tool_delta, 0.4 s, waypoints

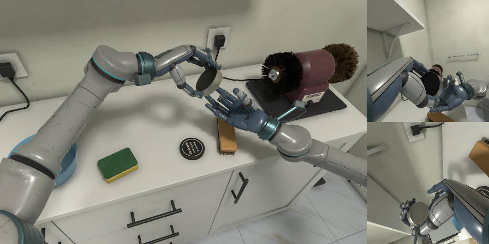R 118 398 460, -74 -66 8, -41 54 73, 63, tips 15 -10 122, 21 96 121, 5 40 110, -12 92 120, -28 102 98. L 71 357 450, 76 64 -4, -49 54 -68, 62, tips 15 -9 123, 22 -86 123, 4 -86 123, -12 -80 119, -28 -82 106. Camera 610, 3 75 66, 100 -5 0

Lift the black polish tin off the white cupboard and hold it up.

R500500500500500500501t500500500i500500500m500500500r500500500 L499501508499501500485t501463490i499524498m501515498r500504499l500500500
